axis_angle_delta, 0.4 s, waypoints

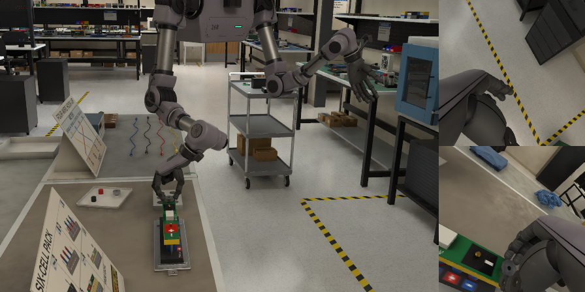R 300 -450 109, 0 0 -100, -68 -73 0, 23, tips 15 27 124, 22 66 126, 5 66 125, -12 43 56, -28 40 52. L 527 349 389, 81 -4 -58, 45 -61 66, 96, tips 15 12 123, 26 -105 124, 5 -106 125, -16 -106 122, -40 -102 103. Base. Camera 1371 -1273 672, -69 67 -29, 69 72 2

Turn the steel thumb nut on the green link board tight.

right position: -0.1 0.1 0.2; rotation: 0.00 0.00 1.00 49.1; gripper: 3.6; thumb: 0.0 -0.6 0.1; index: 0.1 0.8 0.0; middle: 0.0 0.7 0.0; ring: 0.0 -0.3 0.7; little: 0.0 -0.2 0.5
left position: 0.0 0.0 0.0; thumb: 0.0 0.0 0.0
base: 0.0 0.0 0.0
